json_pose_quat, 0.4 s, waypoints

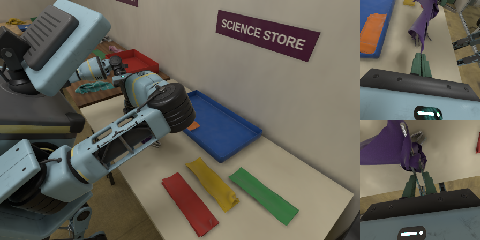R 432 -21 145, 2 5 -100, -10 -99 -5, 22. L 547 249 137, -16 -82 -56, -98 19 -1, 2. Base. Camera 119 -638 714, 53 58 -62, 75 -66 2
{"right": {"position": [0.432, -0.021, 0.145], "rotation": [0.026, -0.998, 0.052, -0.010], "gripper": 0.022}, "left": {"position": [0.547, 0.249, 0.137], "rotation": [0.361, 0.559, -0.682, 0.302], "gripper": 0.002}, "base": [0.000, 0.000, 0.000]}

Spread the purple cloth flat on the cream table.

{"right": {"position": [0.431, -0.028, 0.143], "rotation": [0.013, -0.997, 0.072, -0.008], "gripper": 0.013}, "left": {"position": [0.549, 0.258, 0.137], "rotation": [0.350, 0.567, -0.684, 0.296], "gripper": 0.000}, "base": [-0.001, 0.000, 0.001]}
